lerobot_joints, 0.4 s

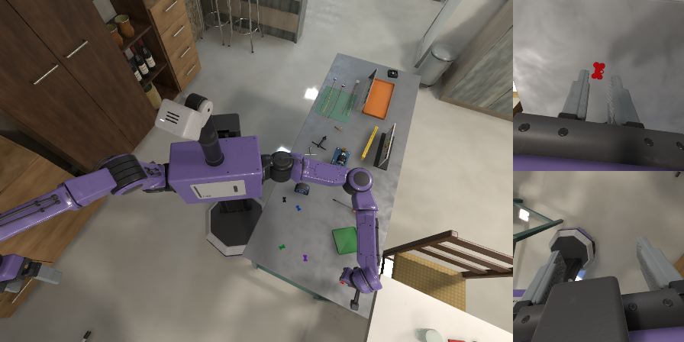R joints 159 -13 -64 81 79 -121 -19, 412 -457 458, 20 8 -98, 9 -99 -7, 94. L joints 96 77 74 89 63 96 -54, 493 480 50, 0 0 -100, -61 -80 0, 26. Torso joints 746. Base. Camera 487 115 1119, -45 4 -89, 10 100 -1
{"right_j1.pos": 158.7, "right_j2.pos": -12.8, "right_j3.pos": -64.4, "right_j4.pos": 80.6, "right_j5.pos": 79.1, "right_j6.pos": -121.4, "right_j7.pos": -18.6, "right_grip.pos": 100, "left_j1.pos": 96.4, "left_j2.pos": 76.7, "left_j3.pos": 74.0, "left_j4.pos": 89.3, "left_j5.pos": 62.5, "left_j6.pos": 96.4, "left_j7.pos": -54.3, "left_grip.pos": 28, "t1.pos": 746.5, "forward.pos": 0.0, "left.pos": 0.0, "turn_left.pos": 0.0}

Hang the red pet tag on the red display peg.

{"right_j1.pos": 158.7, "right_j2.pos": -12.8, "right_j3.pos": -64.4, "right_j4.pos": 80.6, "right_j5.pos": 79.1, "right_j6.pos": -121.4, "right_j7.pos": -18.6, "right_grip.pos": 100, "left_j1.pos": 95.8, "left_j2.pos": 76.6, "left_j3.pos": 73.9, "left_j4.pos": 89.2, "left_j5.pos": 62.8, "left_j6.pos": 95.4, "left_j7.pos": -53.8, "left_grip.pos": 28, "t1.pos": 746.5, "forward.pos": 0.0, "left.pos": 0.0, "turn_left.pos": 0.0}
